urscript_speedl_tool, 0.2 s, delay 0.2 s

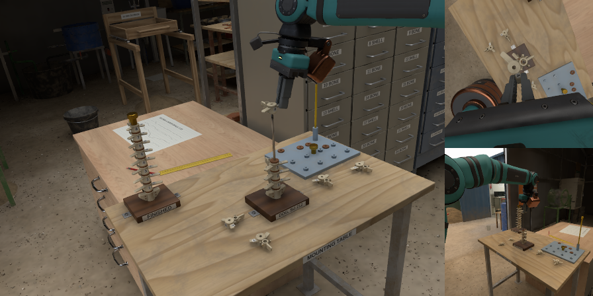R 113 317 887, -22 97 -6, -27 0 96, 10. Camera 605, -4 43 90, 99 10 0

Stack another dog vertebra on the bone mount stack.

speedl(in_tool([-0.007, -0.001, 0.018, 0.00, 0.13, 0.02]), a=5)
rq_move(254)
